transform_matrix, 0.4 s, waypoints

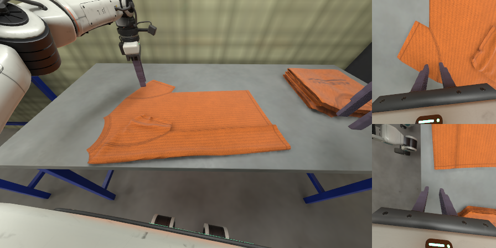R 423 -368 959, 0 -1 -100, 100 4 0, 34. L 640 289 880, 0 0 -100, -93 -36 0, 33. Base. Head 9 49. Camera 147 12 1183, 65 10 -75, 15 -99 0
right matrix: -0.039 0.999 0.002 0.423 0.999 0.039 -0.007 -0.368 -0.007 0.002 -1.000 0.959; gripper: 0.034
left matrix: 0.365 -0.931 0.005 0.640 -0.931 -0.365 0.000 0.289 0.001 -0.004 -1.000 0.880; gripper: 0.033
base: 0.000 0.000 0.000
head: 0.150 0.850

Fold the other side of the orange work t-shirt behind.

right matrix: -0.039 0.999 -0.001 0.394 0.999 0.039 -0.006 -0.368 -0.006 -0.001 -1.000 0.959
left matrix: 0.365 -0.931 0.005 0.640 -0.931 -0.365 0.001 0.290 0.001 -0.005 -1.000 0.880
base: 0.028 0.000 0.000
head: 0.139 0.848
